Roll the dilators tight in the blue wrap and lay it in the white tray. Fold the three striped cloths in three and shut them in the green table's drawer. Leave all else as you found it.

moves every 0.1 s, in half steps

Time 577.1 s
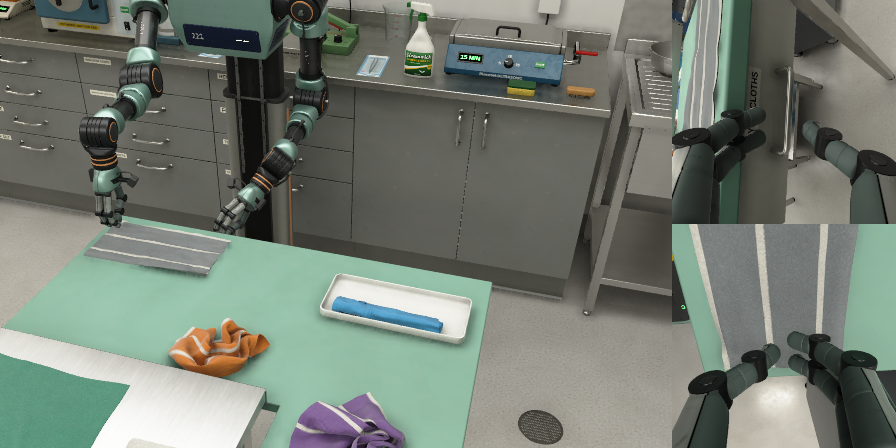C533 R365745617502600494475495403006t500488645i512511647m488511647e370688701 L428770643441559444517576562032t500525645i512476647m488476647e482721751

hold
L498498501
hold
L498498501
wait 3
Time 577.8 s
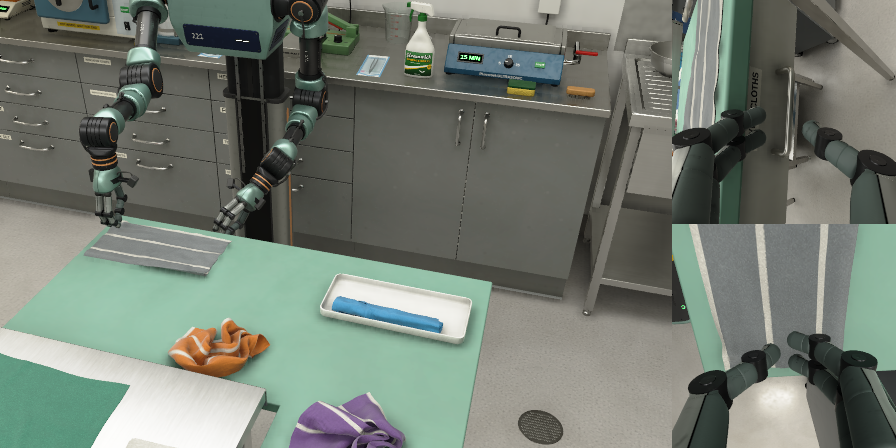C533 R365745617502600494475495403006t500488645i512511647m488511647e370688701 L427770643441559444517576562032t500525645i512476647m488476647e482721751

L501500502498500501500
L503502501496500501500
L504506501496500501500
L504508501494500502500
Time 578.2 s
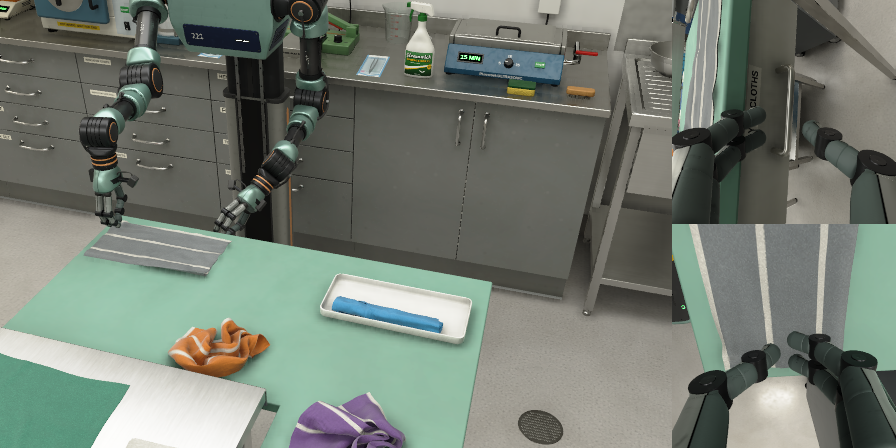C533 R365745617502600494475495403006t500488645i512511647m488511647e370688701 L428771643441557443517578560032t500525645i512476647m488476647e482721751

L504510499492502502500
L502510499492502502500
L502508499492500502500
L502508499492500502500
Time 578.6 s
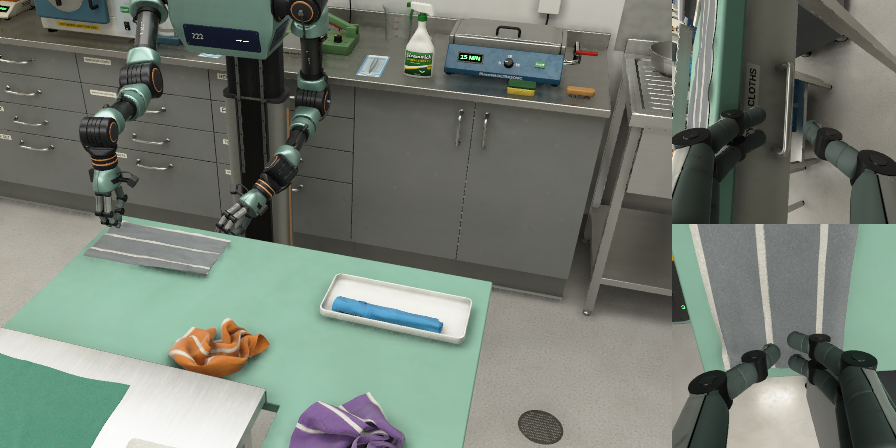C533 R365745617502600494475495403006t500488645i512511647m488511647e370688701 L428774642439552440516582556032t500525645i512476647m488476647e484721751

L504510499492500502500
L501510497492500502500
L499510498492500502500
L499508496492500502500
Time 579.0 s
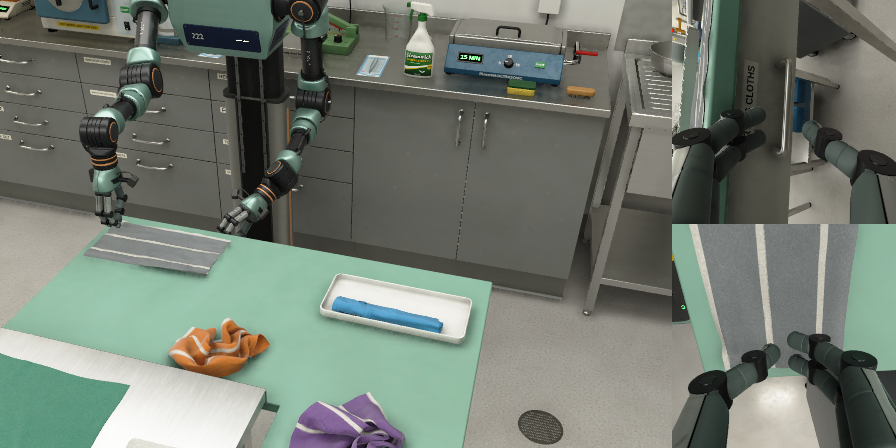C533 R365745617502600494475495403006t500488645i512511647m488511647e370688701 L428776641438549438514584552032t500525645i512476647m488476647e484721750

L501510497492500502500
L501510497492500502500
L499510498492500502500
L499508496492500502500
